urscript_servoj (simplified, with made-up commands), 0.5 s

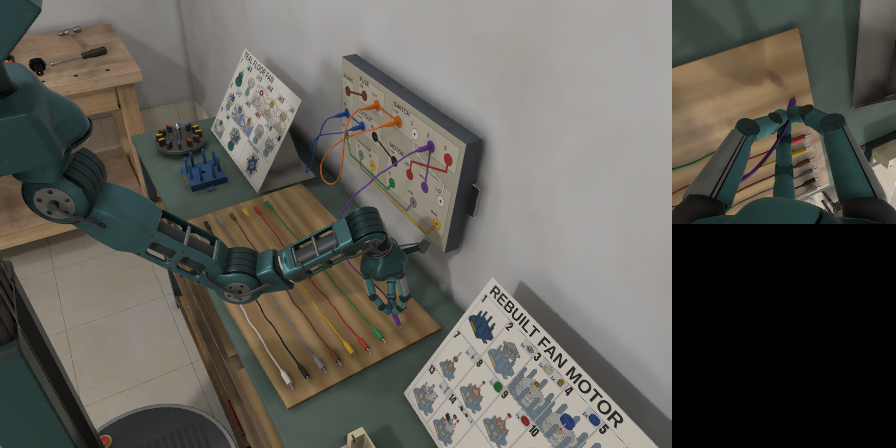R joints 25 44 79 26 -98 112, 601 -230 919, 9 -28 -96, -69 -71 14, 0, tips 0 -3 154, 11 6 153, -6 4 156. Torso joints 624. Base. Camera 121 -834 1766, 38 67 -63, 88 -48 2
servoj([0.4439, 0.7654, 1.3803, 0.4565, -1.7178, 1.9605])
rq_move(255)
set_thumb([0.000, -0.003, 0.154])
set_index([0.011, 0.006, 0.153])
set_middle([-0.006, 0.004, 0.156])
set_torso([0.624])
set_base([0.000, 0.000, 0.0000])

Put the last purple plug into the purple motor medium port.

servoj([0.4462, 0.7629, 1.3641, 0.4554, -1.7017, 1.9496])
rq_move(254)
set_thumb([0.000, 0.005, 0.150])
set_index([0.003, 0.001, 0.148])
set_middle([0.009, -0.005, 0.147])
